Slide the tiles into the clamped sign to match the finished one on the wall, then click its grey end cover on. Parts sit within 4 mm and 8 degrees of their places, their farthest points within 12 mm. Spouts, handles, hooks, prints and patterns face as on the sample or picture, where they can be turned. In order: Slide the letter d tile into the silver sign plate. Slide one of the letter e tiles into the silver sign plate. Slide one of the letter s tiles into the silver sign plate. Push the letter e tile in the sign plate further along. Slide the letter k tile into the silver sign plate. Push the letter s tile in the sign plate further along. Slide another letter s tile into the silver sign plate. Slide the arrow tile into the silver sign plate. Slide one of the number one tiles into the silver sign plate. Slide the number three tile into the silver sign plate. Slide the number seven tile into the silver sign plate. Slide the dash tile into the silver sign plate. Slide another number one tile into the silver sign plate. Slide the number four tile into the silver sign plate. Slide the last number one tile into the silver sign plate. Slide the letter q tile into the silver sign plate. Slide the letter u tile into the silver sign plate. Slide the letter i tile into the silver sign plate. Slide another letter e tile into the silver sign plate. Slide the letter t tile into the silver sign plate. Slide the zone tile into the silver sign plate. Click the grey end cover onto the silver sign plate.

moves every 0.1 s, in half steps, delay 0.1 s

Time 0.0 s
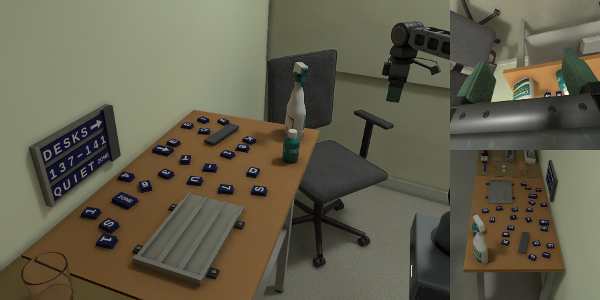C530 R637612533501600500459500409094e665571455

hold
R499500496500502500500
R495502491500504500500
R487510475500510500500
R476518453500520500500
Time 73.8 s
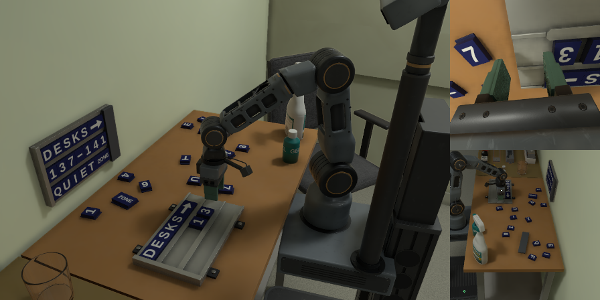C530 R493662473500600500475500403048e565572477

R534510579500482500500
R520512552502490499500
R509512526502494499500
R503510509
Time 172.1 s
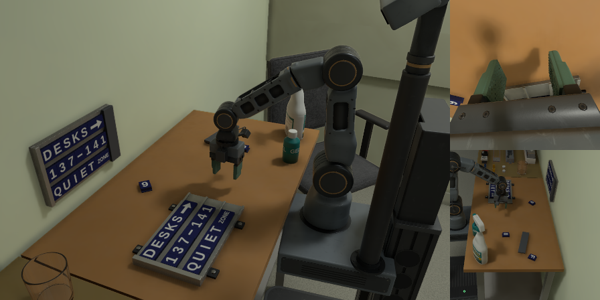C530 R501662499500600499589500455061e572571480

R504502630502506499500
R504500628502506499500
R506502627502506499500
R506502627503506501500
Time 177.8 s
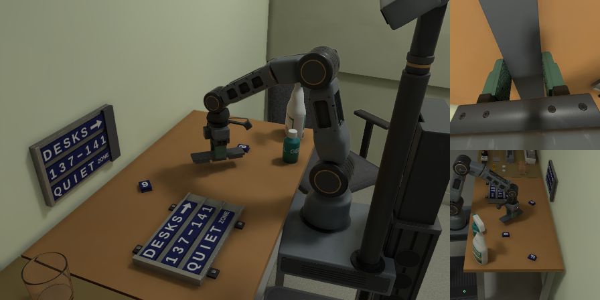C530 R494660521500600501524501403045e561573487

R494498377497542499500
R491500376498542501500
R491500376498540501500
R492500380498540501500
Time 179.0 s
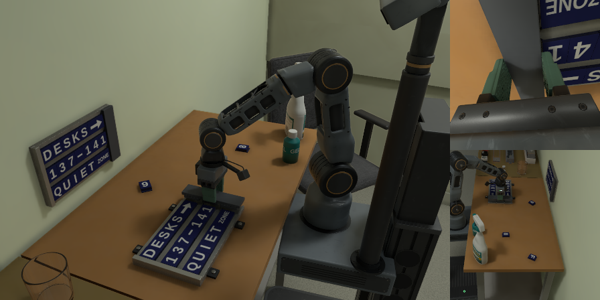C530 R491663469501600500463500407045e563572477

hold
R500502500501500502500
R498506501
R498510501
R500510500
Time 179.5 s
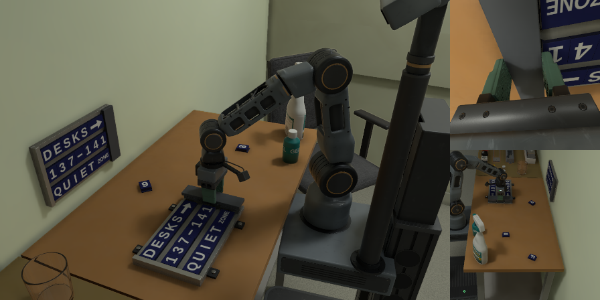C530 R491664469500600500463500407045e563572477

R500510500
R500510500
R500512500
R500512500
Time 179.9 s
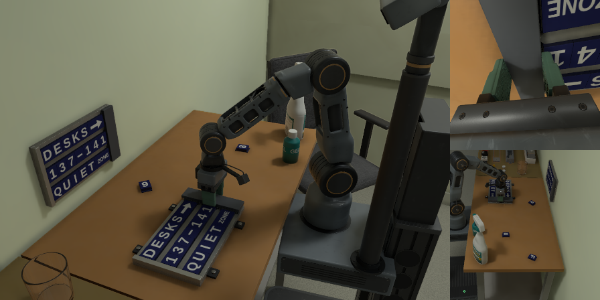C530 R491667469500600500463500407045e562572477

R500510500
R500516500
R500520500
R500524500
R500530500500502500500
R500534500
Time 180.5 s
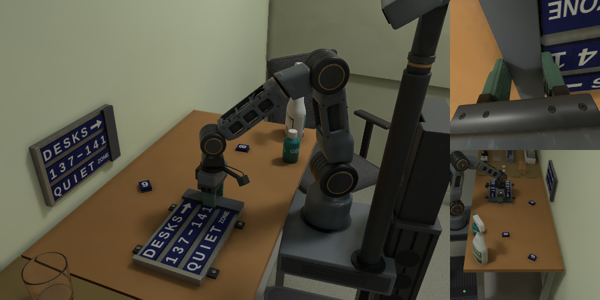C530 R491667469500600500463500407045e561572477

R500538500
R496500501500500500500
R498500501
hold
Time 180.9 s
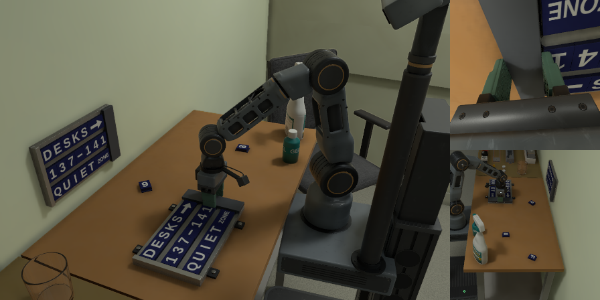C530 R491667469501600501463501407045e561573477

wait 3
R498500501499500503500
R498498501
hold
R498496501
hold
hold
R500500500500500500500
hold
hold
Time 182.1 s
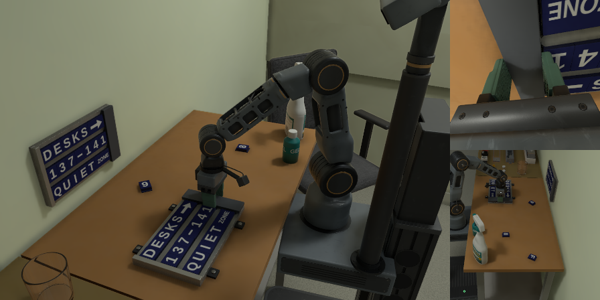C530 R491667469501600501463501407045e561572477

hold
R500500500500500500510
R500500500500500500507
hold
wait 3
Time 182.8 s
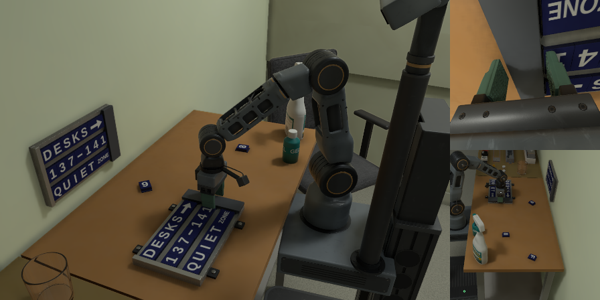C530 R491667469501600501463501407052e561572477

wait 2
R500492500498500501515
R501484502497502503500
R502478506
R505474513498500501500
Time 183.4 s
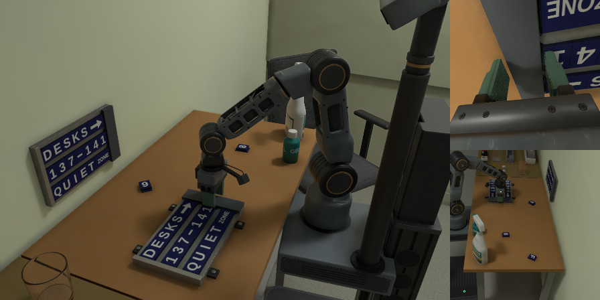C530 R491666469500600500463500407052e562572477

R511466532
R521456554
R530450574
R533450584
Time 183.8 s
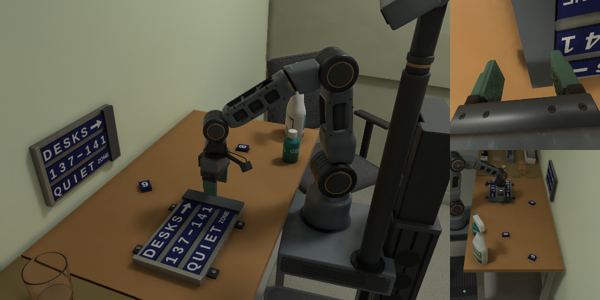C530 R493658476499600499463498407067e569571478

R532454580
R527464565502500499500
R516476541
R507488521
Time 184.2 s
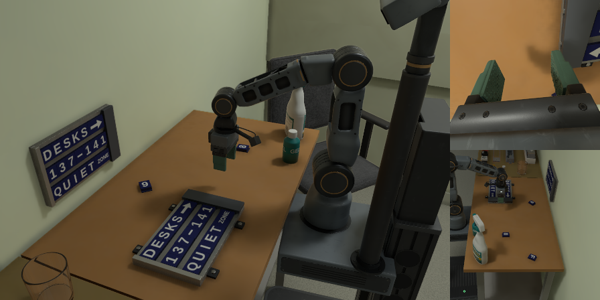C530 R500648492499600499463498407067e578571478

hold
hold
R500500500
hold
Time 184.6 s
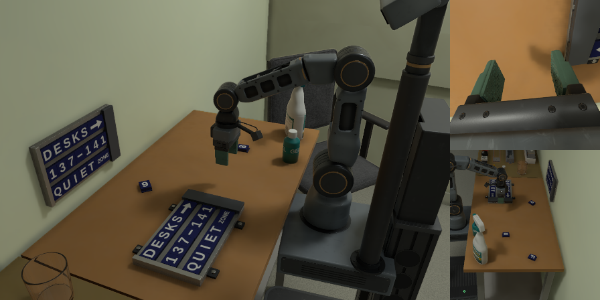C530 R501647494499600499463499407067e579571478

hold
hold
hold
hold
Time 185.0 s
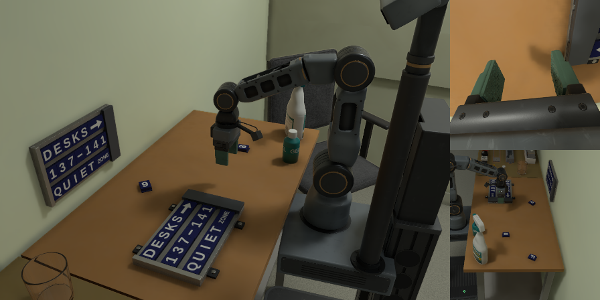C530 R501647494499600499463499407067e579571478

hold
hold
hold
hold
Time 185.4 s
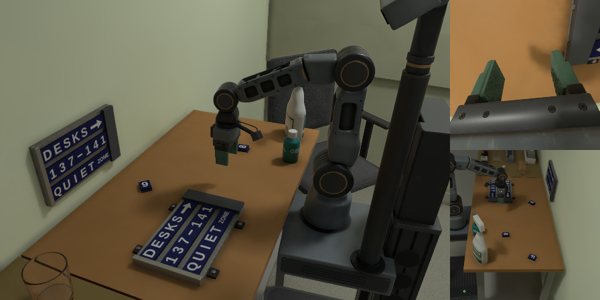C530 R501647494499600499463499407067e579571478

done
